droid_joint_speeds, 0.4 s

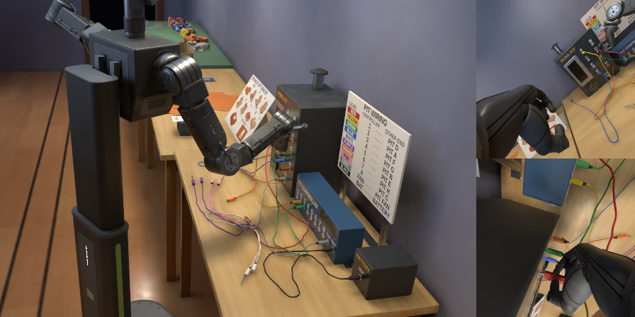R joints 17 13 -3 92 39 -73 152, 599 -183 228, 81 56 -19, -20 -3 -98, 1, tips 12 28 90, 16 47 92, 5 37 53, -9 37 47, -18 35 43. L joints 25 106 -53 135 21 -7 63, 400 300 353, 29 -17 -94, -81 47 -34, 13, tips 14 -22 90, 14 -58 92, 5 -37 62, -8 -34 55, -18 -33 50. Torso joints 932. Base. Camera -832 -1374 994, 64 65 -42, 73 -68 5

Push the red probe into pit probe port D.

[-0.03, -0.01, 0.08, -0.04, 0.13, 0.12, -0.11, 1.00, 0.000, 0.000, 0.000, 0.000, 0.000, 0.000, 0.000, 0.000, 0.000, 0.000, 0.000, 0.000, 0.000, 0.000, 0.000, 0.00, 0.00, 0.00, 0.00, 0.00, -0.01, 0.00, 0.83, 0.000, 0.000, 0.000, 0.000, 0.000, 0.000, 0.000, 0.000, 0.000, 0.000, 0.000, 0.000, 0.000, 0.000, 0.000, 0.000, 0.000, 0.000, 0.000]
